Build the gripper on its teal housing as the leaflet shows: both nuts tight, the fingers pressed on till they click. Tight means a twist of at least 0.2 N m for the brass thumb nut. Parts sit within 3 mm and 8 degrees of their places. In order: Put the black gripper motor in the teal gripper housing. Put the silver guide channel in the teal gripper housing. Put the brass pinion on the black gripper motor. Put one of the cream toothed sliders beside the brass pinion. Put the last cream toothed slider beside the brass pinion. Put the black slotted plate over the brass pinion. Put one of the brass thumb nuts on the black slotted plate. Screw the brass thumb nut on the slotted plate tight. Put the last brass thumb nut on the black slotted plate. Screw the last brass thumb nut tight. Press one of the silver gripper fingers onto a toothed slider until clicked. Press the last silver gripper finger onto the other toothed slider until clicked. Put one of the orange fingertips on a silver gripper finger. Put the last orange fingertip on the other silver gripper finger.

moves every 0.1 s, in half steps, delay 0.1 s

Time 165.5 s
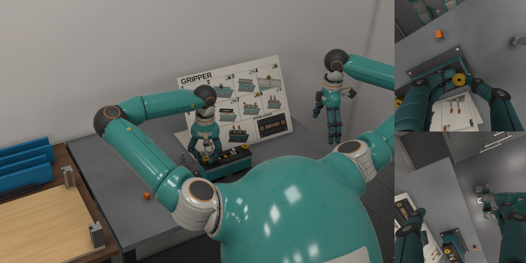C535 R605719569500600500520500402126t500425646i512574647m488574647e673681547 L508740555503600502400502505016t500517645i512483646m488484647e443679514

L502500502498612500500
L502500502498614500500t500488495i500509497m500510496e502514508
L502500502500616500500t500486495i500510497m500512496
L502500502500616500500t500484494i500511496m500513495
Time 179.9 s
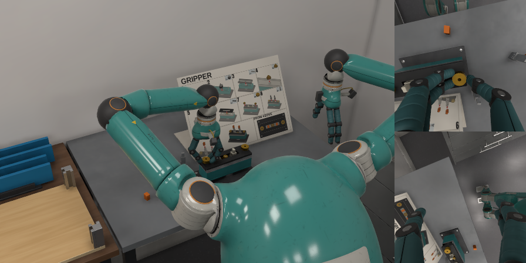C535 R605719569500600500520499402126t500425646i512574647m488574647e673681547 L508740555500600500403500475020t500519646i512482646m488482647e446672514

L500500500500538500500t500498499i500500501
L500500500500572500500t500492497i500504498m500505498e498508502
L500502502500602500500t500486495i500508497m500509497
L502500502500614500500i500509496
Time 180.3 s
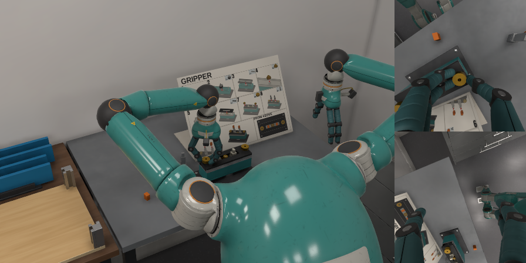C535 R605719569500600499520499402126t500425646i512574647m488574647e673681547 L508740555500600500401500517018t500518646i512483647m488483647e446673514

L502500502498618500500t500486495i500509497m500510497
L502500502498618500500t500485494i500510496m500511496e500512506
L502500500500618500500t500484493i500511495m500512495
L504500500500618500500m500513495
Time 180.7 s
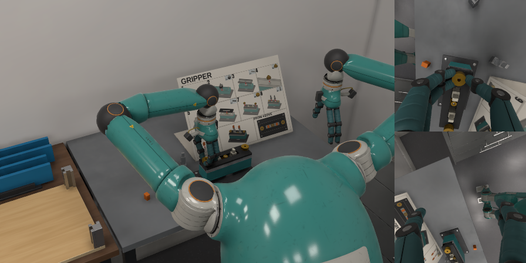C535 R605719569500600500520500402126t500425646i512574647m488574647e673681547 L508740555500600500450500587016t500517645i512483646m488484647e445677516

L504500500500618500500i500511496
L502500498500618500500
L502500498498618500500e498514504
L502500498498618500500
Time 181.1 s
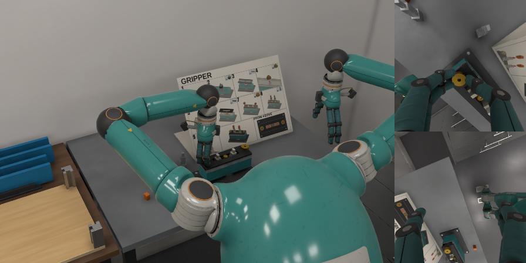C535 R605719569500600499520499402126t500425646i512574647m488574647e673681547 L508740555500600500536500593016t500517645i512484646m488484646e444682517

L502500498500618500500
L502500498500618500500
L500500498498618500500e500514504
L500500498498618500500
